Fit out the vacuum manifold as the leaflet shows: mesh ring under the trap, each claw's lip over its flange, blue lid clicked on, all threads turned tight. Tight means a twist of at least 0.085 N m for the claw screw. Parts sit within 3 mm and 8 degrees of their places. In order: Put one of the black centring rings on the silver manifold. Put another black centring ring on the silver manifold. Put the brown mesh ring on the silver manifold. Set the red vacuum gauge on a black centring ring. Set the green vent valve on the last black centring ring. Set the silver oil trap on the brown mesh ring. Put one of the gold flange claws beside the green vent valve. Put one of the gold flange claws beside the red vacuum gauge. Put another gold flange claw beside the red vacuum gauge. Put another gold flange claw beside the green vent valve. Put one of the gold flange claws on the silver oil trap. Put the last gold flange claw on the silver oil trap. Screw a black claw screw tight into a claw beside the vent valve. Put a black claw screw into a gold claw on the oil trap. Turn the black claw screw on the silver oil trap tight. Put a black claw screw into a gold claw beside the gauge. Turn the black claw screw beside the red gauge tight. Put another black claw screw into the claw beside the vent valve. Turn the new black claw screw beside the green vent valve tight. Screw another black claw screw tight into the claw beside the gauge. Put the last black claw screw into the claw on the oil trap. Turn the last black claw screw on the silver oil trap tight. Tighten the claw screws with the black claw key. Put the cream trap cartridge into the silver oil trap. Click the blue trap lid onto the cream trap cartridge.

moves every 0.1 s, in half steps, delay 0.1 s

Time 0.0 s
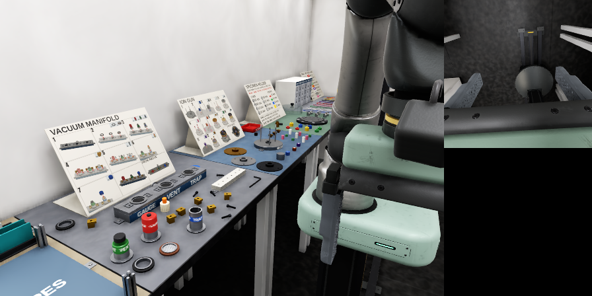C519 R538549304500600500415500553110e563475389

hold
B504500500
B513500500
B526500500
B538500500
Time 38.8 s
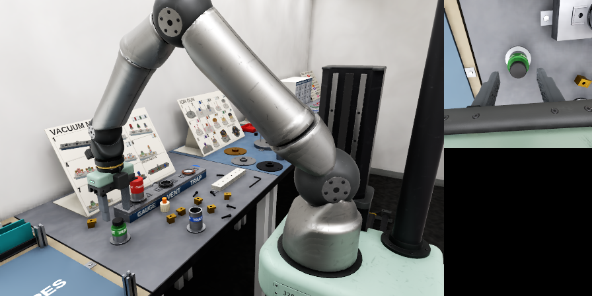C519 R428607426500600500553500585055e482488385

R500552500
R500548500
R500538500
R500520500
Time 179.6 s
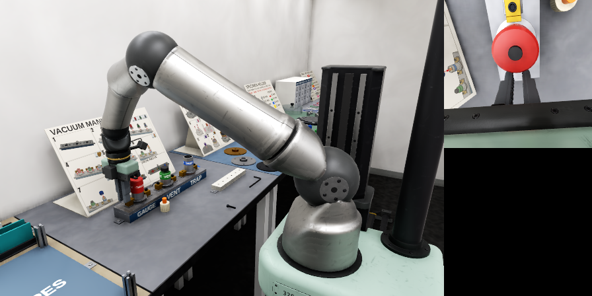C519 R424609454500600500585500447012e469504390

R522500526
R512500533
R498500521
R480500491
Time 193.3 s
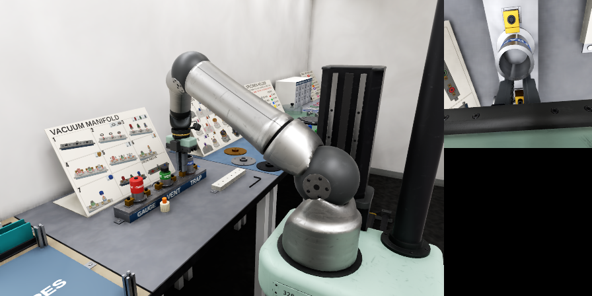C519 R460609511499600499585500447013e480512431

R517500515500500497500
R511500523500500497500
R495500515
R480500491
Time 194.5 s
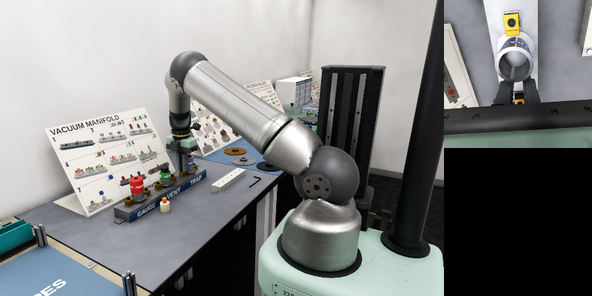C519 R461609514500600500585500447012e481514433

R477500473
R487500471
R505500485
R522500509
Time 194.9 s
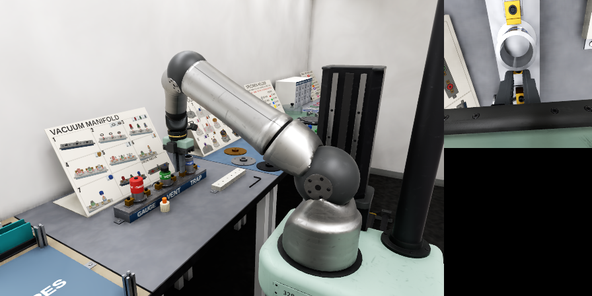C519 R458609509500600500585500447012e479512429

R522498529
R513500534
R498500518
R479500490
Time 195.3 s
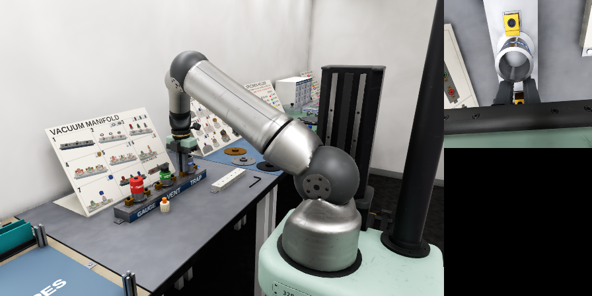C519 R461609514500600500585500447012e481514433

R475500471
R485500470
R503500483
R522500509
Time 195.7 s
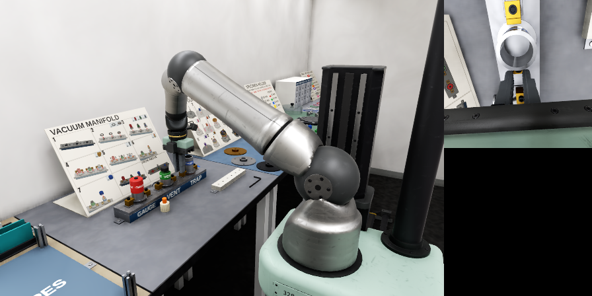C519 R458609509500600500585500447012e479512429

R523500530
R513500534
R500500520
R479500490
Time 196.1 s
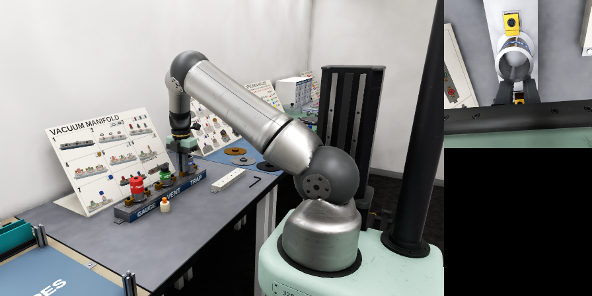C519 R461609514500600500585500447012e481514433

R475502471
R487500471
R503500483
R522500509
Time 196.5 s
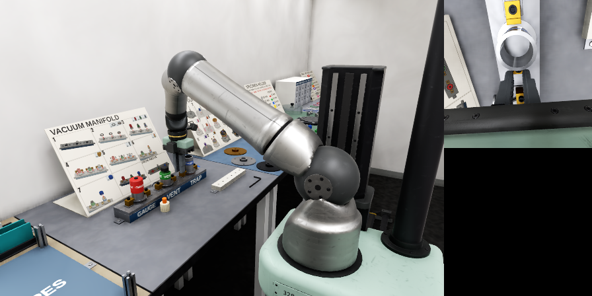C519 R458609509501600500585500447012e479512429

R522500529
R513500534
R498500518
R479500490
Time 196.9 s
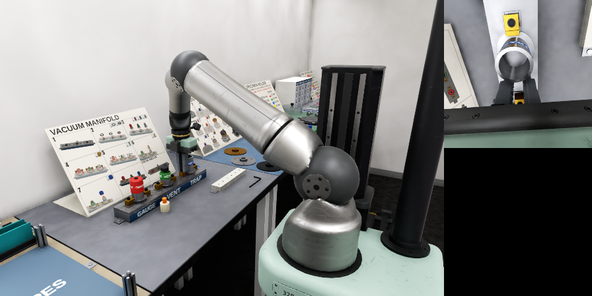C519 R461609514500600500585500447012e481514433

R477500473
R487500471
R503500483e496490484
R521500508e504500504
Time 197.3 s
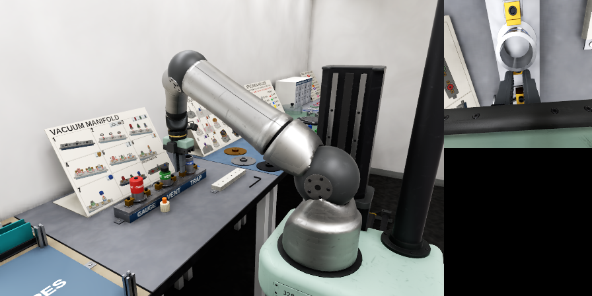C519 R458609509500600500585500447012e479512429

R522500529e509510521
R516500534
R498500518
R480500491
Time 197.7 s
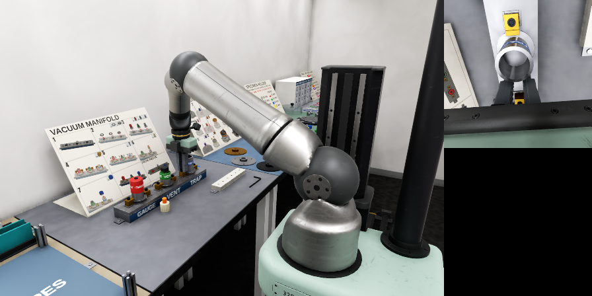C519 R461609513500600500585500447012e480515433

R477502473
R485502470
R505500482
R521500508
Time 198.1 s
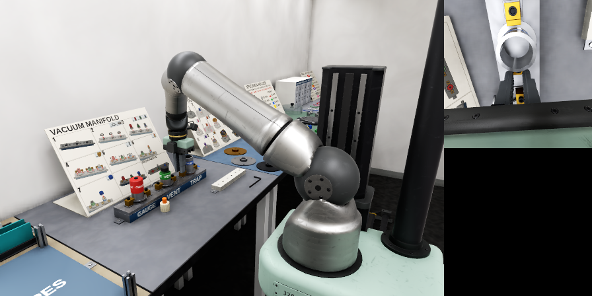C519 R458609509501600500585500447012e479512429

R523498530
R515500536
R504500527
R487500495
